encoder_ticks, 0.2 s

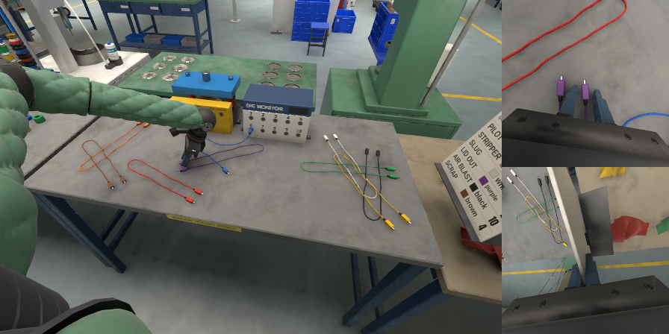R joints 106 66 -97 94 -72 93 22, 775 -478 380, -3 20 -98, 13 -97 -20, 4. L joints 92 57 -121 98 77 -89 163, 703 512 16, -24 44 -87, 87 48 0, 27. Torso joints 767. Base. Head 19 45. Camera 142 26 668, 67 24 -71, 33 -94 0
3258,2800,944,3123,1228,3102,2295,4,3092,2698,676,3158,2922,1033,3899,27,767,0,0,2048,2270,2554

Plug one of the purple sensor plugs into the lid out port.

3258,2800,945,3121,1232,3103,2294,0,3092,2698,676,3158,2922,1033,3899,24,767,0,0,2048,2269,2554
